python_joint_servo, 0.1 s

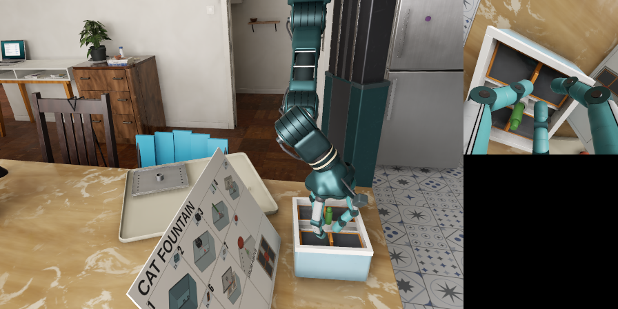R joints -60 49 61 43 -105 99, 285 507 121, 0 3 -100, 89 -45 -1, 25, tips 0 -20 153, 20 12 154, -17 10 152. Torso joints 623. Base. Camera 614 988 592, -22 -86 -46, -96 28 -6
arm.servo_j([-1.050, 0.850, 1.057, 0.744, -1.836, 1.734])
arm.gripper.move(0.025)
arm.move_thumb(0.000, -0.020, 0.153)
arm.move_index(0.020, 0.012, 0.154)
arm.move_middle(-0.017, 0.010, 0.152)
torso.move(0.623)
base.move(0.000, 0.000, 0.000)

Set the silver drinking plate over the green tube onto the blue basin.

arm.servo_j([-0.979, 0.730, 1.351, 0.770, -1.872, 1.858])
arm.gripper.move(0.035)
arm.move_thumb(0.000, -0.028, 0.153)
arm.move_index(0.024, 0.014, 0.153)
arm.move_middle(-0.025, 0.015, 0.153)
